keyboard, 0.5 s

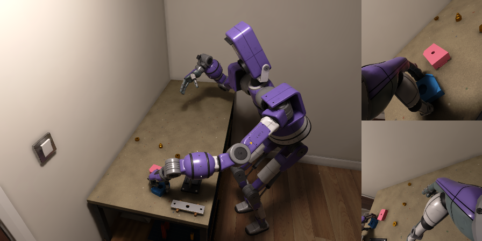R 16 708 1410, -10 51 -86, -84 42 35, 96, tips 15 -12 123, 21 106 124, 4 106 125, -13 107 122. L -148 954 845, 0 100 0, 82 0 -57, 69, tips 15 -5 124, 24 -89 126, 6 -89 125, -10 -40 66. Base. Camera 975, -3 56 83, 100 5 0

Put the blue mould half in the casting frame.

L> x20 thumb 0 -7 0 index 0 9 0 middle 0 9 0
